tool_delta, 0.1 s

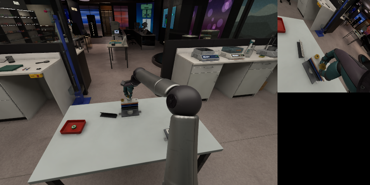R -74 464 669, 0 100 0, -63 0 78, 18, tips 15 29 124, 24 61 125, 6 63 125, -10 43 56, -22 42 51. Base. Camera 673, 0 54 84, 100 0 0

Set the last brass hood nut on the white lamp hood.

R445501502500500479485t502521493i498489496m500490496r500500500l501499501 B500500500
